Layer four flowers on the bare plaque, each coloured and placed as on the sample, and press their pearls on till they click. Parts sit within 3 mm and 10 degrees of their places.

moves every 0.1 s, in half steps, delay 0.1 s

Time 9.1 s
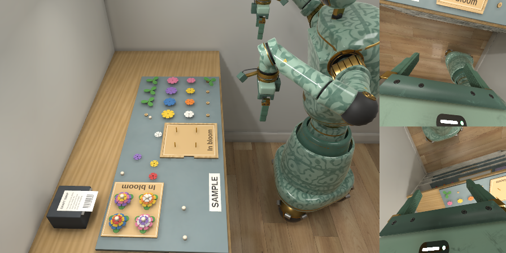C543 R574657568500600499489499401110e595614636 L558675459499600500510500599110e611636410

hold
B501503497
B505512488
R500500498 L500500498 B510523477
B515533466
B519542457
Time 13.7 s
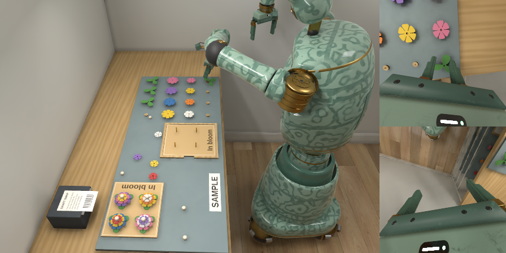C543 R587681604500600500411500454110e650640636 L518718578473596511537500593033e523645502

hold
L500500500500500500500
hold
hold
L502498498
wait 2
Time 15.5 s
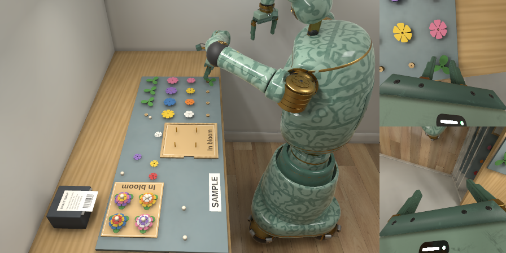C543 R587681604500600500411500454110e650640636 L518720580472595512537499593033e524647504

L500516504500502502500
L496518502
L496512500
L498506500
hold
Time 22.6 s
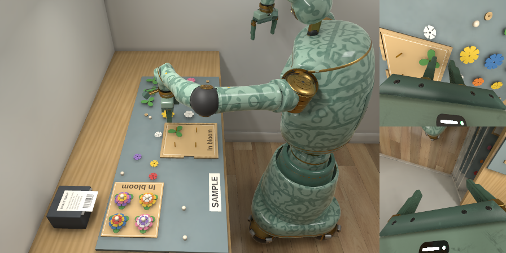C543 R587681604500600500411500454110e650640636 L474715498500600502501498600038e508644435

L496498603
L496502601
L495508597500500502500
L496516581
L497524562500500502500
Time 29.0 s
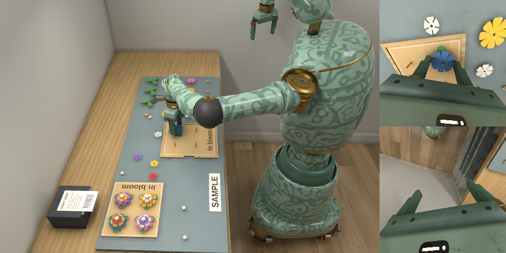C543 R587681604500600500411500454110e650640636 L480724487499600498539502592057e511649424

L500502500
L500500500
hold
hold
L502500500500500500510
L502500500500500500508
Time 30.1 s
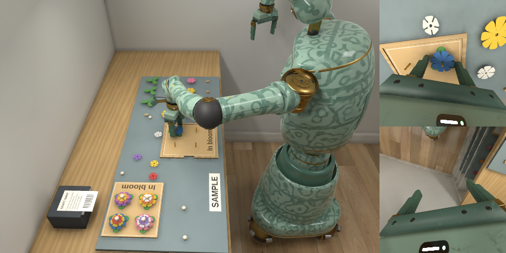C543 R587681604500600500411500454110e650640636 L481725487499600499539502592065e511649424

L502460500
L506458522500502500500
L515464561500504500500
L521476591500504500489
L524488602500506500500
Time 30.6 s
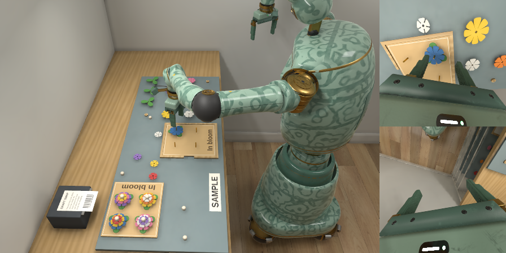C543 R587681604500600500411500454110e650640636 L483716496499600499540502591065e510645427

L524496602500506500500
L524498602502506500500
L524498602502508500500e495494593
L524498602502508500500
L524498602502506500500
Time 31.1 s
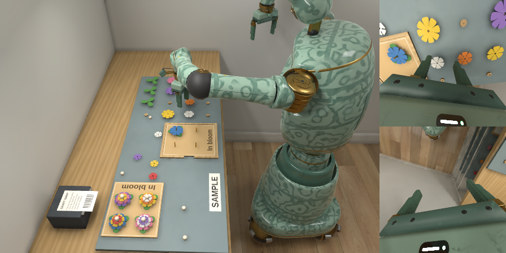C543 R587681604500600500411500454110e650640636 L489715523499600499546502589054e506643452

L524500604502506500500
L524504600502508500500
L523508594502508500500
L518516579502506502500
L513522561502506502500
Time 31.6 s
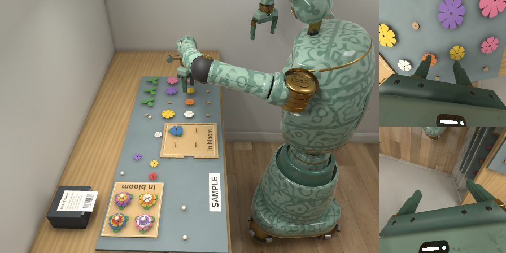C543 R587681604500600500411500454110e650639636 L496716550500600499551500586054e510646478

L509522541
L504516524500504500500
L501510510
hold
L500500500502500502500
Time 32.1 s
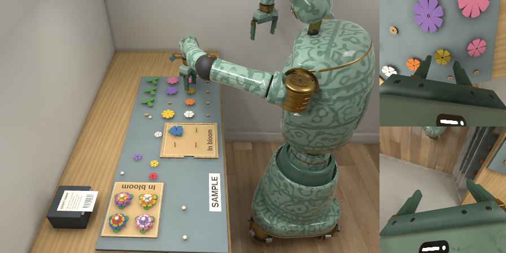C543 R587681604500600500411500454110e650639636 L497721558500600499554500584054e514651489

hold
hold
hold
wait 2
L500512498
L498524498
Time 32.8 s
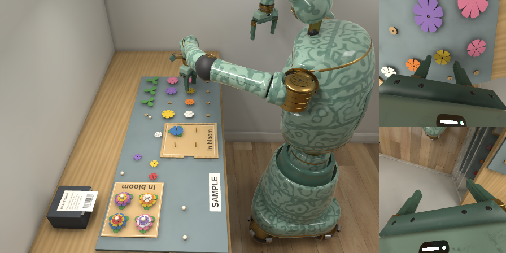C543 R587681604500600500411500454110e650640636 L497721558500600500554500584054e513651488

L500526498
L500520498
L502514500
L502508500
hold
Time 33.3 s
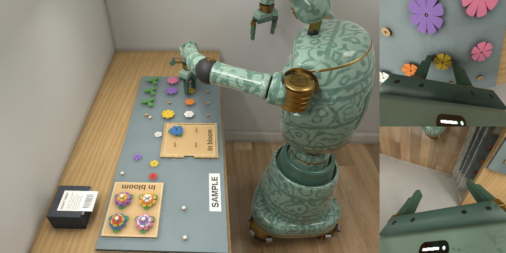C543 R587681604500600500411500454110e650640636 L497727558500600500554500584054e514655489

L500500498500498500500
L500500500500498500486
L500500500500500500500
hold
hold
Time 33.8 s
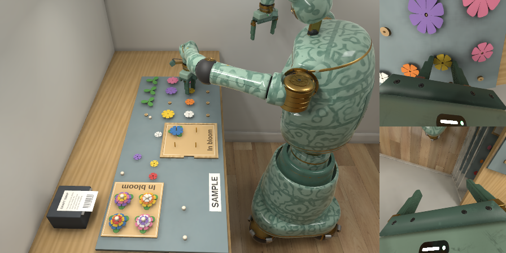C543 R587681604500600500411500454110e650640636 L497727558500600500554500584043e514655489

L502496500
L502482500500500500496
L500466494
L493450466500502500500
L487444435500506500500e473454434
L481456409500508498500e471456410
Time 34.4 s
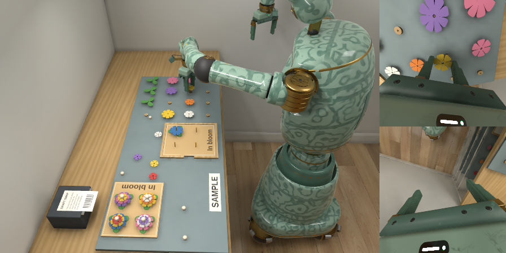C543 R587681604500600500411500454110e650640636 L496719554499600500555500584043e512651485

L478478397498508498500
L478492393498508498500
L478498391498508498500
L478500391500508498500
L478500391500508500500
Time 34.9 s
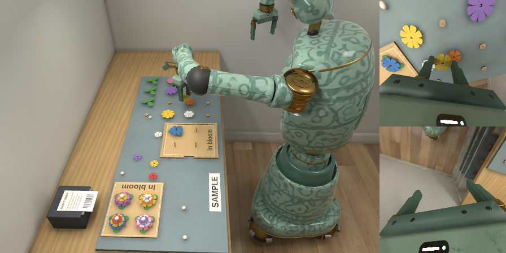C543 R587681604500600500411500454110e650640636 L490715527500600500561500579043e506644459

L478500391498508500500
L478500393498508498500
L478504397498508498500
L481506405500508500500
L484512423500508500500
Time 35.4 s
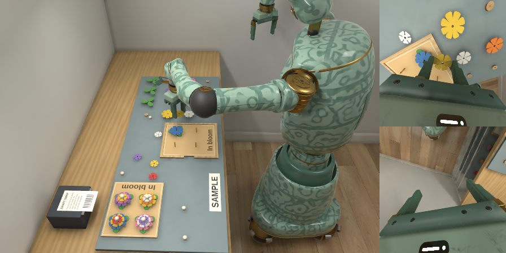C543 R587681604500600500411500454110e650640636 L483715499500600500567500574043e508646433

L487516441498506500500
L493514460498504500500
L496508478500504500500
L497504490500502500500
hold
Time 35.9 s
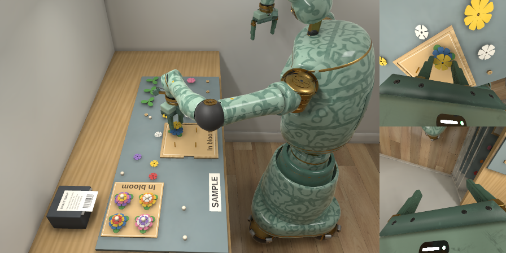C543 R587681604500600500411500454110e650640636 L481719487500600500570500571043e512650422

hold
L502498500
hold
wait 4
L500504500
L498508502
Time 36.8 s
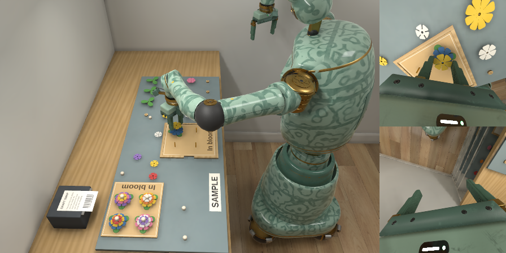C543 R587681604500600500411500454110e650640636 L481719487500600500570500571043e512650422

L500508502
L502506500
L502508498
L500512498
L500514500
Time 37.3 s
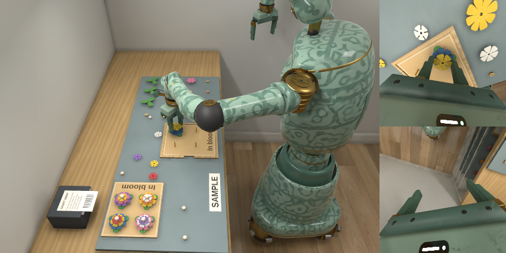C543 R587681604500600500411500454110e650640636 L481721487500600500570500571043e512651422

L500516500
L502512500
L502508500
hold
hold
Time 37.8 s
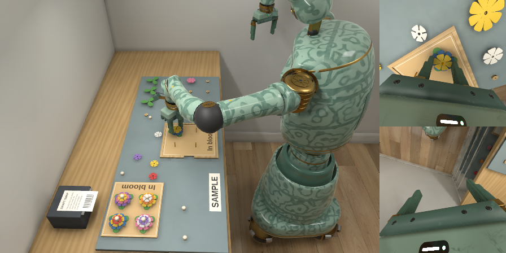C543 R587681604500600500411500454110e650640636 L481725487500600500570500571043e511652422

L500500500
L500500500500500500510
L500500500500500500508
hold
hold
L500494500
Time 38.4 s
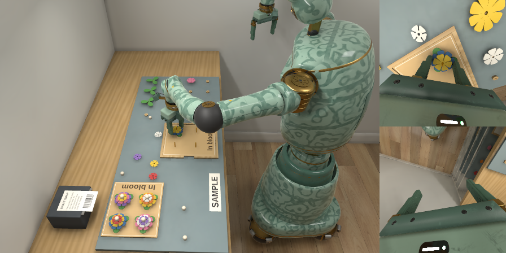C543 R587681604500600500411500454110e650640636 L480725487500600500570500571051e511652423

L502486500
L502476500
L500466500
L492464479500502500500
L479466441500506498500
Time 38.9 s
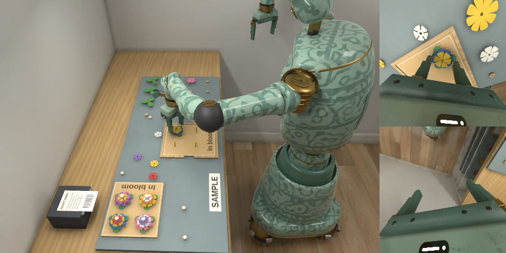C543 R587681604500600500411500454110e650640636 L480720487500600500570500571051e512651422

L471476412500508498490
L466488402500510500500e532500443
L464496402500512500500
L464498402500512500500
L464500402500512500500
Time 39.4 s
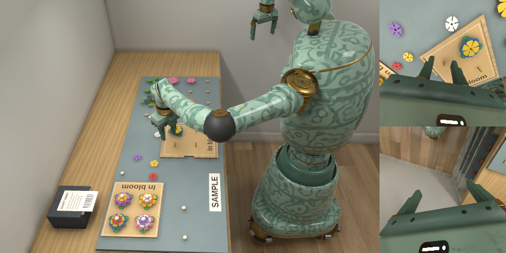C543 R587681604500600500411500454110e650640636 L473715466500600501576500565041e519650409

L466500402498512500500
L467504406498512500500
L469508410498510500500
L474516424498510500500
L479522441500510502500
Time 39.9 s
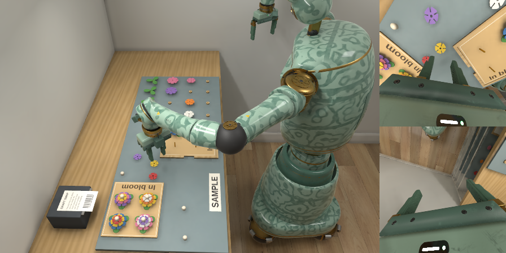C543 R587681604500600500411500454110e650640636 L464716442501600500582499557041e525653401

L485524461500508502500
L492516477
L497508488498502500500
hold
L500500500
